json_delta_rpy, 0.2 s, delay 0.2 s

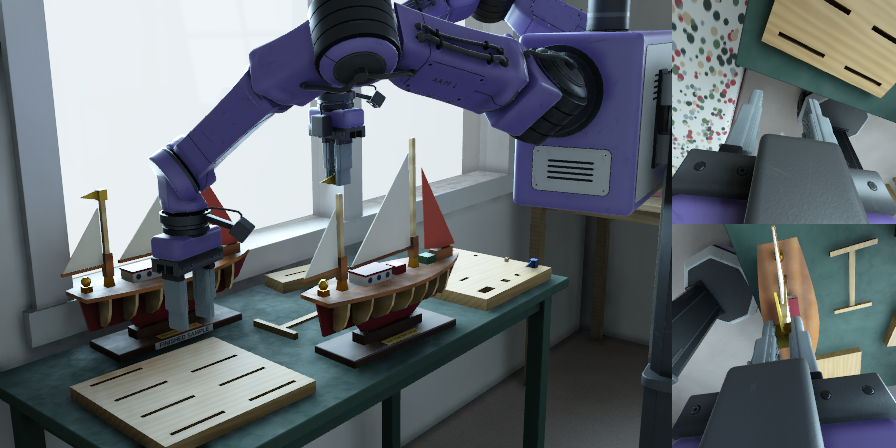R 478 95 346, 0 -2 -100, 97 -22 0, 16. L 477 481 212, 0 0 -100, 4 -100 0, 45. Base. Camera -268 1235 598, 53 -81 -24, -84 -55 -2

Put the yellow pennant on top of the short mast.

{"right": {"position": {"x": -0.7, "y": -0.3, "z": -7.0}, "grip": 0.00}}
